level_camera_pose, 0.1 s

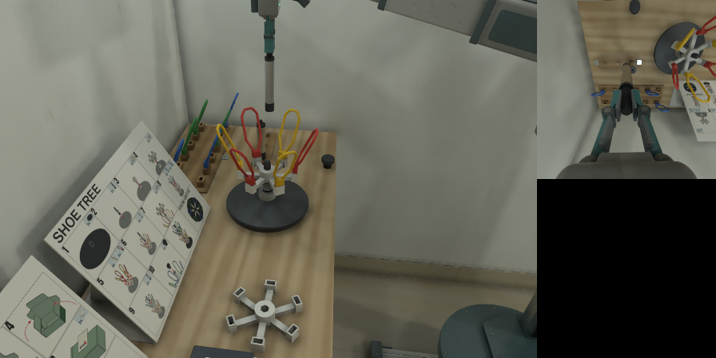R 1 381 1159, 0 100 0, -11 0 -99, 15. Base. Camera 749, 0 59 81, 100 1 0
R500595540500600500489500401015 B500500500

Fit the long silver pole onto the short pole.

R501589522500600500491500400000
